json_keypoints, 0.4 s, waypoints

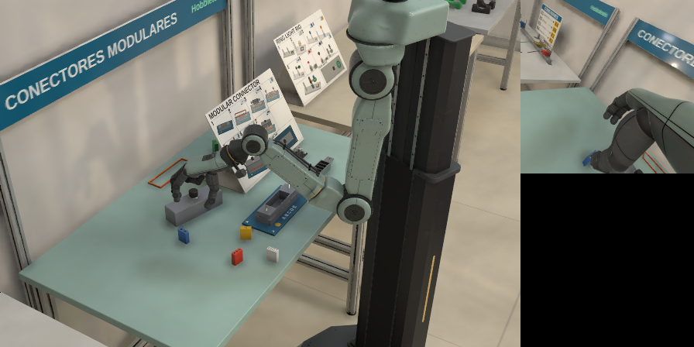R 459 -294 190, 23 -13 -97, 72 -65 26, 69, tips 20 12 149, 30 100 150, 8 100 150, -13 49 80. Base. Camera 1215 1142 1335, -47 -69 -55, -82 57 -1
{"arm": {"points": [431.9, -279.3, 305.8, 427.5, -265.6, 178.6, 491.4, -323.2, 201.3], "thumb": [19.7, 11.8, 148.8], "index": [30.2, 99.7, 150.1], "middle": [7.9, 99.8, 149.9], "ring": [-13.2, 48.6, 80.2]}, "base": [0.0, 0.0, 0.000]}

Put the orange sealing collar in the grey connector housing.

{"arm": {"points": [402.9, -413.9, 278.5, 395.9, -398.1, 151.7, 450.6, -465.3, 171.5], "index": [30.3, 99.5, 150.1], "middle": [8.0, 99.9, 149.9], "ring": [-13.2, 48.5, 79.5]}, "base": [0.1, 0.0, 0.000]}
